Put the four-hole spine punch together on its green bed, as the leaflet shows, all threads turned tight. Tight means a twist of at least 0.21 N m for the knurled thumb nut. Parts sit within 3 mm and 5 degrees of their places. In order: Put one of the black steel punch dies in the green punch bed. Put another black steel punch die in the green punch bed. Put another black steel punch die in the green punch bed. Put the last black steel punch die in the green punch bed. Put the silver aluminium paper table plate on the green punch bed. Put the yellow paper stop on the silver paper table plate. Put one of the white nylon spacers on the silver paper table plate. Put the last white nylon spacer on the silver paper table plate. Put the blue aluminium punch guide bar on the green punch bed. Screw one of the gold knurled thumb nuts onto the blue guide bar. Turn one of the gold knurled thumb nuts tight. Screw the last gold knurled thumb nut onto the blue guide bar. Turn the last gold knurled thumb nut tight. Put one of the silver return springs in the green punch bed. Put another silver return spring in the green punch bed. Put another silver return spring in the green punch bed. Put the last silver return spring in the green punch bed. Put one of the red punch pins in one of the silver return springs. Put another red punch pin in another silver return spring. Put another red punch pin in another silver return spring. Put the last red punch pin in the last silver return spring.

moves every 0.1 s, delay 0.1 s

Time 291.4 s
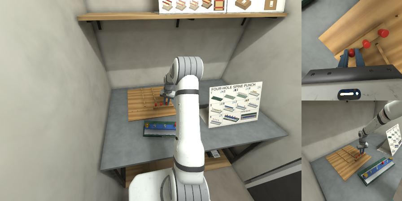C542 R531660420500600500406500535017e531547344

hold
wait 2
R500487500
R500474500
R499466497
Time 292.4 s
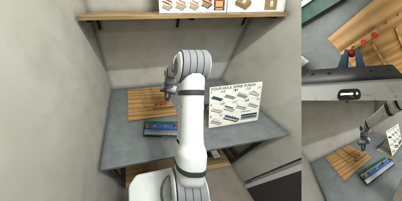C542 R530643410500600500406500535017e530536330

R493490442
R493492439
R492493438
R492494441
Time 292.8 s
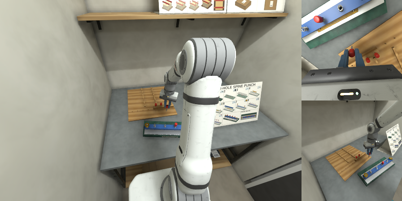C542 R527639384500600500406500535017e529524310

R493495446
R495500457
R496505470
R498505486
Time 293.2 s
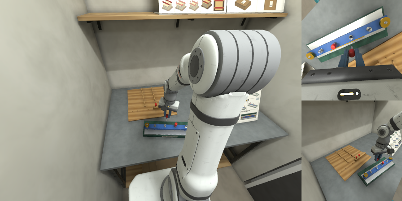C542 R525639365500600500406500535017e529520295

R499503496
hold
hold
hold
R498501496499500500500
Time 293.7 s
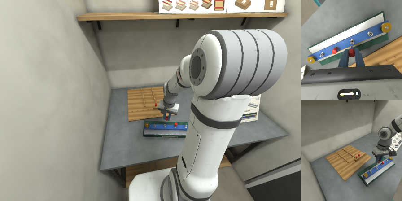C542 R524640364500600500406500535017e529520295

R496505493
R496511494
R498517498
R500518500
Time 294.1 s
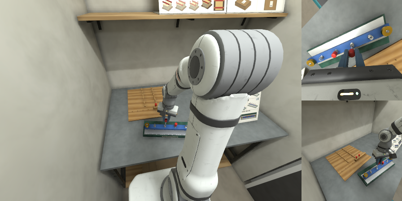C542 R523645362500600499406501535017e529520297

R500516500
R500513500
R500512500
R500507500
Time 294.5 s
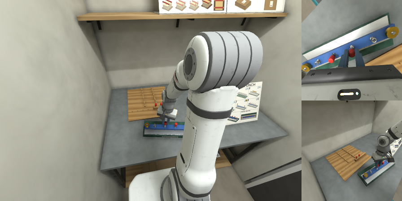C542 R523651362500600499406501535017e528522302

R500502499
hold
hold
R500502500
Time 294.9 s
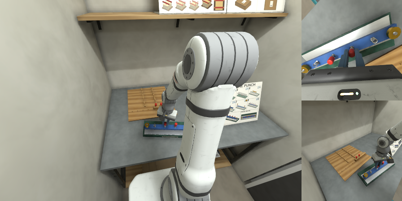C542 R523652362500600499406500535017e528522302

R500504500500500500510
hold
hold
hold
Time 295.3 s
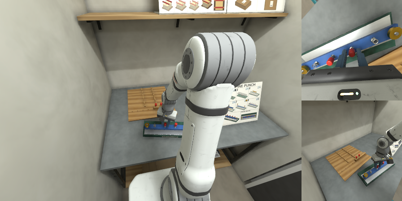C542 R523653362500600499406500535027e528522303

R500498500
R500490500
R500481502
R498479509
R495483520499500500503
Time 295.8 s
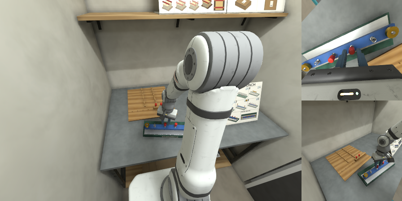C542 R523647363500600499406500535027e528521299

R491492534
R489499545500500500500
R487504552501500500500
R486505554
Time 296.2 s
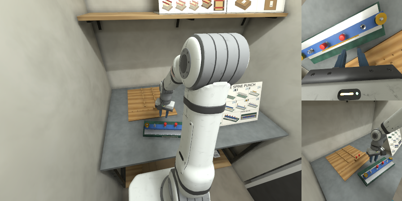C542 R519644378500600498406501535030e526526312

R486506554
R487506554
R488507551
R489508546
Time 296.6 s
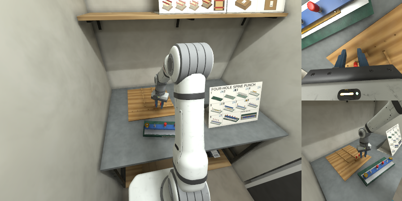C542 R513647402500600499406501535030e523536330

R491510535502500500500
R494511524
R497507511
R499503503
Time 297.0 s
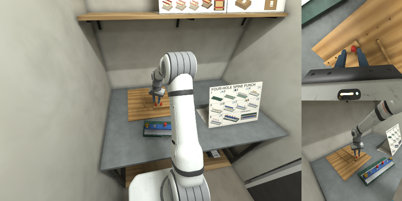C542 R509651415500600500406501535030e521542338

hold
hold
hold
R500509500
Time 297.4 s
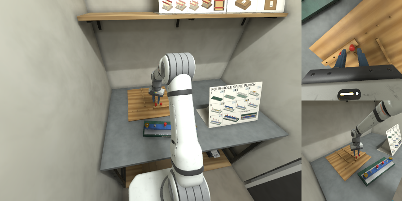C542 R509652415500600500406500535030e521542338

R499517500
R499520500
R500517499
R500510499
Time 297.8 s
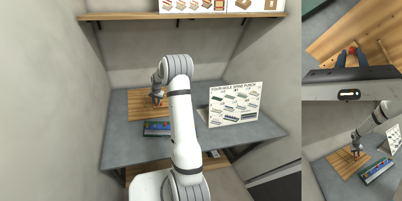C542 R509658416500600500406500535030e520545341

R500503500
hold
R500499500500500501479
hold
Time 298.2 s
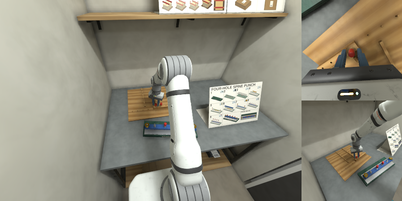C542 R509660416500600500406500535030e520546342

hold
hold
hold
hold
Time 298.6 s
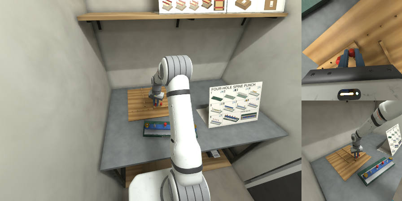C542 R509660416499600500406499535017e520546342

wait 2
R500488500
R500476500
R500467498
R500466495
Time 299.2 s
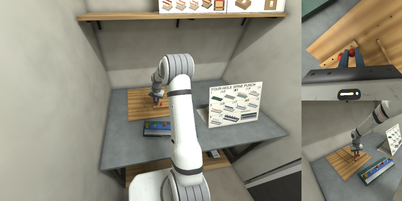C542 R509651415499600500406499535017e521542338

R499471482
R499478466
R498485452
R497490445
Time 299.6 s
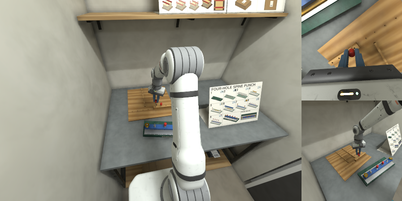C542 R508641402499600501406499535017e522532325

R497492442
R497492441
R498494443499500501500
R498496448
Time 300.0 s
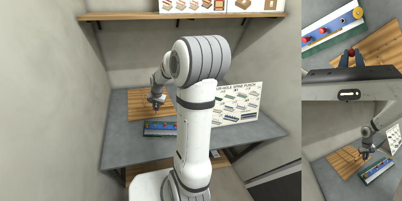C542 R507638377499600501406499535017e524523305

R498501460
R498505473
R499505487
R500502496
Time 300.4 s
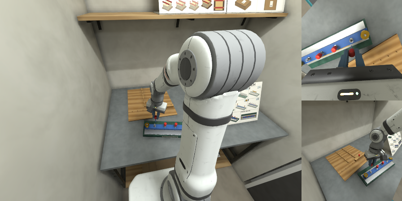C542 R507639365499600500406499535017e525520296

hold
hold
hold
R498502496
R496506492
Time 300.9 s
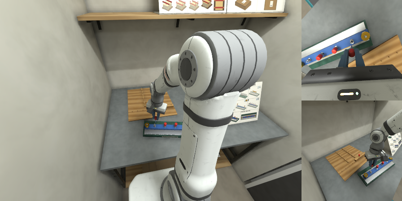C542 R506640364499600500406499535017e525520296

R496512494
R498517498
R500518500
R500515500
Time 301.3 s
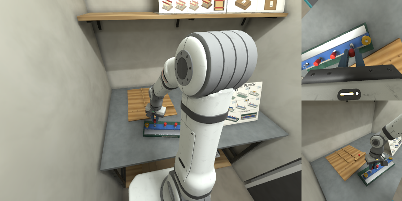C542 R506647362499600500406499535017e524521299

R500513500
R500512500
R500507500
hold
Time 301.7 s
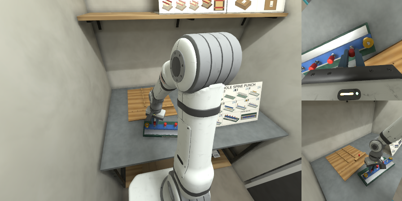C542 R506651362499600500406499535017e522523303

hold
R500500500
hold
R500502500
R500504500500500500510
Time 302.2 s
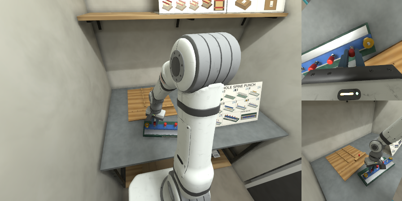C542 R505652362499600500406499535017e522523304

hold
hold
hold
R500498500
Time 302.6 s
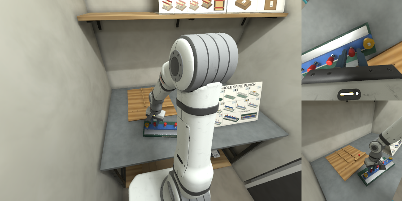C542 R505653362499600500406499535027e522523304

R501490500
R501481502
R503479511
R506484523500500500503
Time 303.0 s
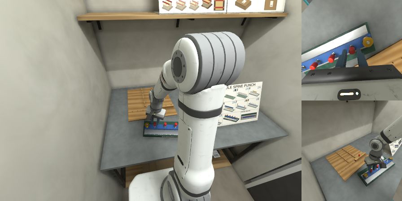C542 R506647363499600500406499535027e523522301

R510493537
R512500546
R514504552500500499500
R515506554
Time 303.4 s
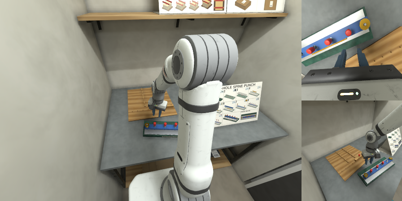C542 R510645380499600500406499535030e524526313

R515506555
R515506554
R514506551
R512507547
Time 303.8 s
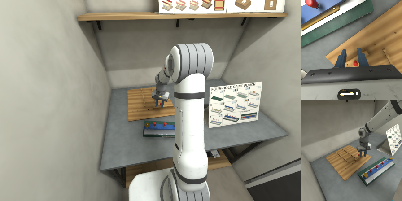C542 R516647403499600499406499535030e525536330

R509509536501500499500
R506511524
R503508512
hold
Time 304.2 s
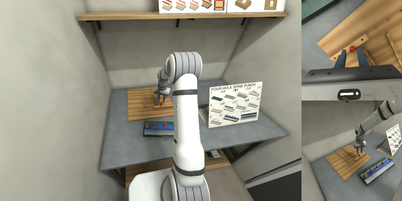C542 R520651417500600500406500535030e526543339

hold
hold
hold
R500509499
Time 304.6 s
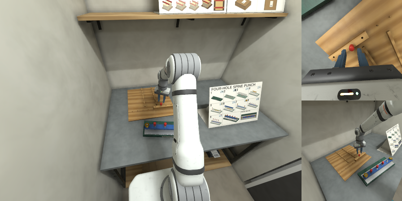C542 R520652418500600500406500535030e526543339

R500518499
R500521500
R500517500
R500509499
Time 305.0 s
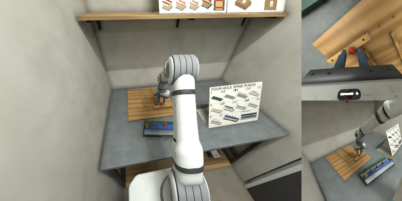C542 R520659418500600500406500535030e526546342

hold
hold
R500499500500500500479
hold
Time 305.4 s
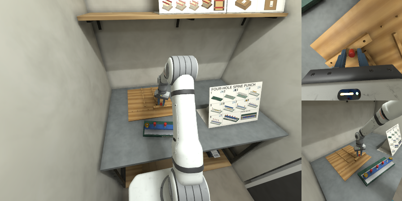C542 R520660417500600500406500535030e526546343

R500500500
hold
hold
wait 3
R500488500
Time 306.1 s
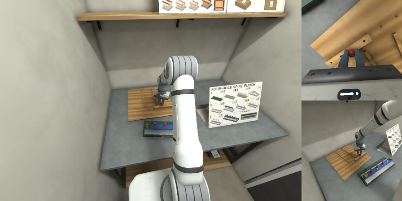C542 R520660418500600500406500535017e526546343

R500475500
R501466498
R504466495
R512472483
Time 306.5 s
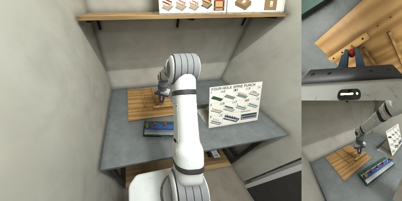C542 R520649417500600500406500535017e526541337

R522480469
R529487458
R533491453
R535494451
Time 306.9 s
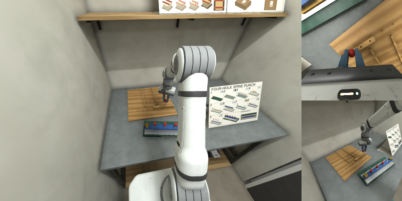C542 R530642403500600501406500535017e531531323

R535494450
R535494450
R535494451
R533495453
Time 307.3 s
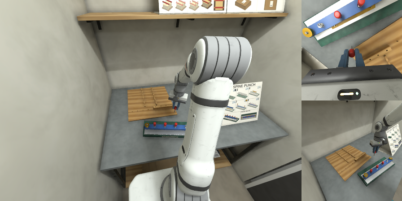C542 R546639382500600501406499535017e536523306

R531497456
R524501466
R517505477
R509506488
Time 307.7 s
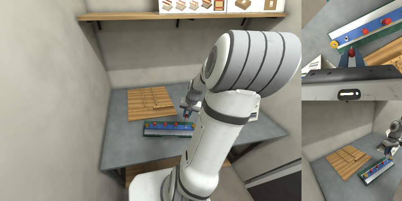C542 R558639365500600501406500535017e538520296

hold
hold
hold
R498502496
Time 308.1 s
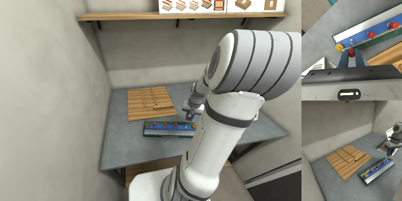C542 R559640363500600500406500535017e538520296

R496506492499500500500
R497512494
R499517498
R500517500
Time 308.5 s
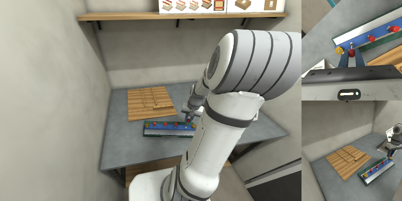C542 R558644361500600499406501535017e538521298

R500515500
R500514500
R500512500
R500507499
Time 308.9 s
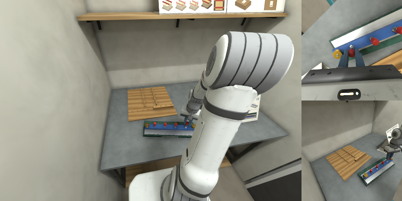C542 R558650361500600499406501535017e540523303

hold
hold
R500502500
R500504500500500500510
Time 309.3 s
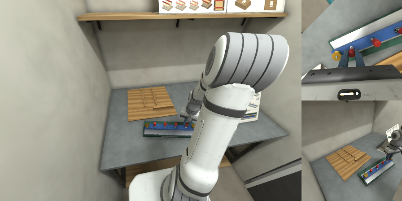C542 R558652361500600500406500535017e540523303

hold
hold
R500500500
R500498500
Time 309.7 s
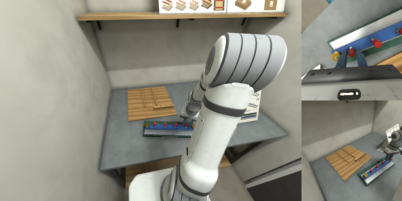C542 R558653361500600500406500535027e540523304

R499488500
R498475500500499500500
R491462501500493500500
R483455503500487500540
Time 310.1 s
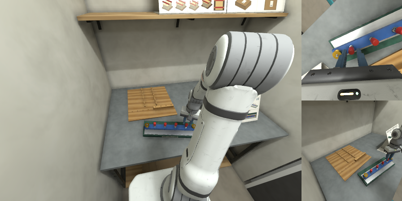C542 R557645361500600500406500533027e537520296

R479455504500483500540
R478461504500481501540
R481471503500485501533
R485482502500490501500
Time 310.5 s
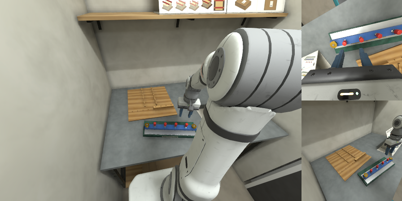C542 R548627362500600500400500508051e533518285

R491492502
hold
R500501500499500500500
hold
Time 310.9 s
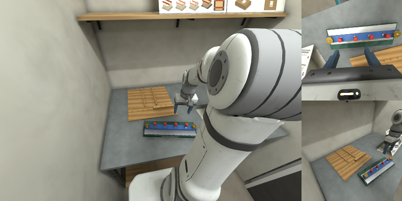C542 R545624363500600500400500502070e532518284

R500500500
hold
hold
hold
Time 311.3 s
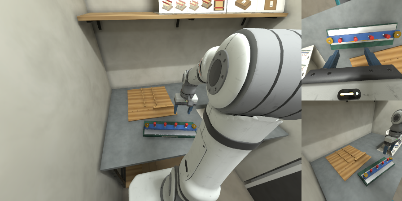C542 R545624363500600499400500502070e533518284

hold
hold
hold
hold
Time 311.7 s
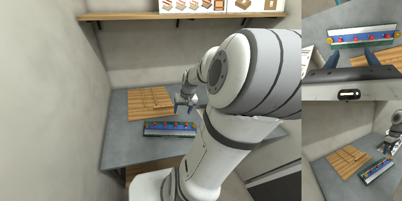C542 R545624363500600499400500502070e533518284

done
